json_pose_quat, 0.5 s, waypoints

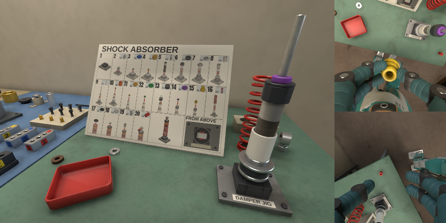R 322 -302 307, 0 0 -100, -97 25 0, 46, tips 0 -32 145, 12 31 146, -12 31 147. L 348 77 370, 0 0 -100, 34 -94 0, 14, tips 0 17 145, 12 -13 146, -12 -15 147. Base. Head 22 25. Camera 193 33 276, 84 34 -42, 37 -93 0
{"right": {"position": [0.322, -0.302, 0.307], "rotation": [0.002, 0.610, -0.792, -0.001], "gripper": 0.046, "thumb": [0.000, -0.032, 0.145], "index": [0.012, 0.031, 0.146], "middle": [-0.012, 0.031, 0.147]}, "left": {"position": [0.348, 0.077, 0.370], "rotation": [0.001, 0.985, 0.170, 0.000], "gripper": 0.014, "thumb": [0.000, 0.017, 0.145], "index": [0.012, -0.013, 0.146], "middle": [-0.012, -0.015, 0.147]}, "base": [0.000, 0.000, 0.000], "head": [0.380, 0.431]}

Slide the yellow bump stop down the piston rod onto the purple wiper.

{"right": {"position": [0.323, -0.301, 0.307], "rotation": [0.003, 0.610, -0.792, -0.001], "gripper": 0.047, "thumb": [0.000, -0.033, 0.145], "middle": [-0.012, 0.032, 0.147]}, "left": {"position": [0.349, 0.079, 0.370], "rotation": [0.002, 0.985, 0.170, 0.000], "gripper": 0.000, "thumb": [0.000, 0.006, 0.141], "index": [0.012, -0.004, 0.143], "middle": [-0.012, -0.004, 0.143]}, "base": [0.026, 0.040, -0.192]}
